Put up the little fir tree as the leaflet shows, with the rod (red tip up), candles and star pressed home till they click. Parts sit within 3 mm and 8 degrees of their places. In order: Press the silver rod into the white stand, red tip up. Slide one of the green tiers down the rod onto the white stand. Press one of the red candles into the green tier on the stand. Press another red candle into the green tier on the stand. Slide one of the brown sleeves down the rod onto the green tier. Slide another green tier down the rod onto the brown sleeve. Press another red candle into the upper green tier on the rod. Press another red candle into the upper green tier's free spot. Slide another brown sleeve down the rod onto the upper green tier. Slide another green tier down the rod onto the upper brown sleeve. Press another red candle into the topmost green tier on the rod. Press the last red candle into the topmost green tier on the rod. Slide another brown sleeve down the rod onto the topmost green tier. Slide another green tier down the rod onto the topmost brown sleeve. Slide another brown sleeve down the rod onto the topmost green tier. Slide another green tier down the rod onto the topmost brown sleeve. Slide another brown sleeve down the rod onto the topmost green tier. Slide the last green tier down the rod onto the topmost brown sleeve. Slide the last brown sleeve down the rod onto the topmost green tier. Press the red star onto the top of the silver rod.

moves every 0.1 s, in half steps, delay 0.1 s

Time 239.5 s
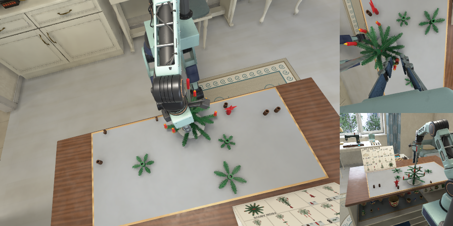C564 R495660311511599505533501406032e486568392

R432486484501522494500
R411500480501530492500e465510483
R402514480502532490500e460518476
R401522481501532489500e453520474
R402528482499534490500
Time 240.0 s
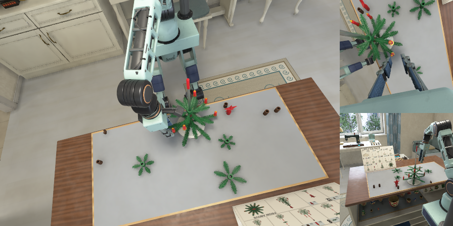C564 R476658307517598503512501401034e478570388

R403532484499534490500
R403532484498534491500
R403532484498532491500
R405532486497532490500
R403534484495534491500
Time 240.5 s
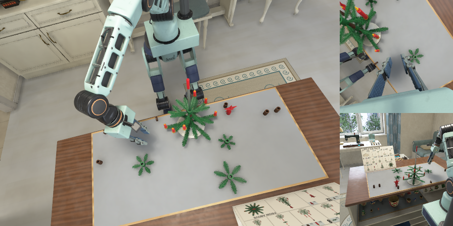C564 R449666302527596496481501402034e463576382

R402534485495534491500
R403534487496532493500e449536485
R402534485495532494500e449536488
R403534484494534492500e445538494
R402534485492534494500
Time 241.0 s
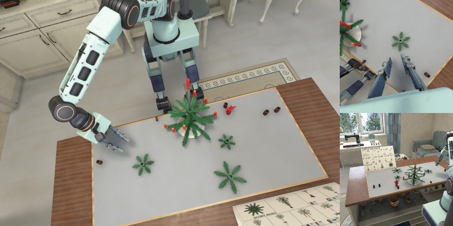C564 R423675297532593484453501412034e448586378

R403534484492532494500
R402536482492532494500
R405538483492532494500
R411542480491532495500
R421544477491530495500
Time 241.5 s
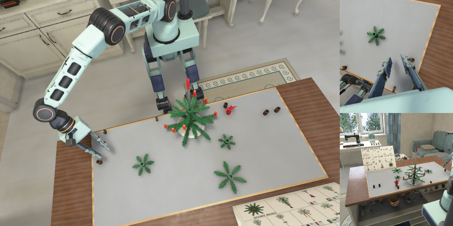C564 R397685293532590469428501430034e431599378

R444542479492524496500
R472534482494516499500
R493516488
R499506496498502501500
R500500500
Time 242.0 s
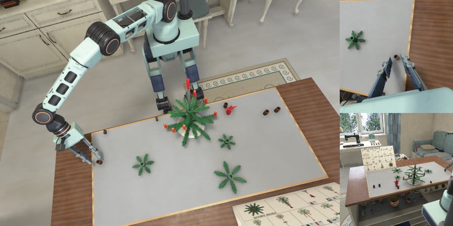C564 R384694288528587459417500445034e423610378

hold
hold
hold
hold
R508514491
